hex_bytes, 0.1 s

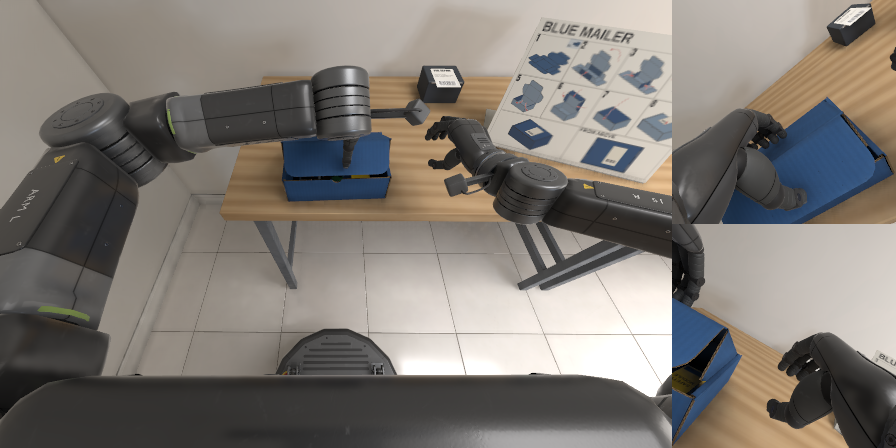R 212 361 420, -24 77 59, -7 -62 79, 40, tips 15 20 124, 21 74 125, 4 74 125, -13 75 121, -27 77 110. L 21 342 412, 0 98 19, 0 19 -98, 72, tips 15 -3 124, 21 -90 125, 4 -90 125, -13 -90 122, -27 -89 109. Base. Head 0 55. Camera 1355, 0 85 53, 100 0 0

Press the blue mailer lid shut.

7E48768558BB7F46F48A07FF7F380080081280080080080080080080080080D8007FE7FD802800800800453800800800800800800800800800800800800800800800800800800800800
